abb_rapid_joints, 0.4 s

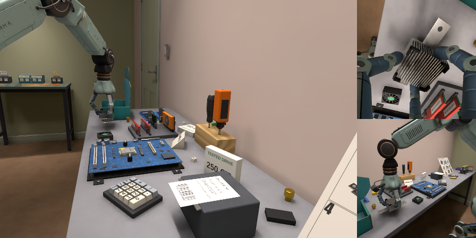R joints -58 43 74 -10 58 69, 304 515 70, 0 -1 -100, 99 -10 0, 57, tips 0 -30 145, 35 17 146, -36 17 146. Torso joints 214. Base. Camera 293 -525 303, 33 91 -25, 94 -33 4
MoveAbsJ [-57.8,43.3,73.7,-10.1,58.3,68.7], vmax, fine, tool0;
g_MoveTo 56.7;
Set_thumb [0.0,-30.4,144.6];
Set_index [35.4,16.7,145.8];
Set_middle [-35.8,17.0,146.1];
Set_torso [214.3];
Set_base [0.0,0.0,0.0];

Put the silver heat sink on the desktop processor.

MoveAbsJ [-51.7,30.7,91.8,-10.7,52.0,62.5], vmax, fine, tool0;
g_MoveTo 42.2;
Set_thumb [0.0,-15.9,139.0];
Set_index [5.5,6.3,134.8];
Set_middle [-5.7,5.8,135.0];
Set_base [0.1,0.0,0.0];
